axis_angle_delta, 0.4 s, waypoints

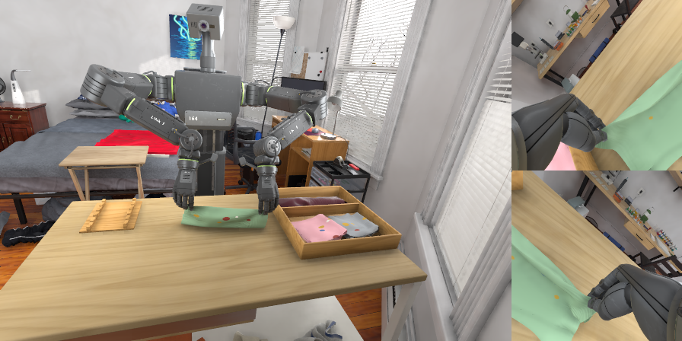R 502 -87 83, -18 -1 -98, 97 -16 -17, 0, tips 14 36 103, 19 45 106, 3 40 105, -10 38 102, -23 40 92. L 547 137 79, -17 7 -98, -97 17 18, 0, tips 13 -32 104, 18 -43 106, 3 -43 106, -11 -38 102, -23 -40 92. Base. Camera 1226 -97 499, -89 26 -37, 25 96 8

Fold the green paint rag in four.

right position: 2.1 0.0 -2.2; rotation: 0.31 0.93 -0.18 2.7; thumb: 0.5 3.4 -2.3; index: -0.5 -2.7 -1.5; middle: 0.2 -1.0 -0.6; ring: 0.0 0.0 0.0; little: 0.0 0.0 0.0
left position: 2.0 -0.1 -1.9; rotation: 0.04 0.99 -0.14 2.4; thumb: 0.6 -3.7 -2.4; index: -0.3 2.5 -1.5; middle: 0.1 1.3 -0.8; ring: 0.0 0.0 0.0; little: 0.0 0.0 0.0
base: 0.0 0.0 0.0
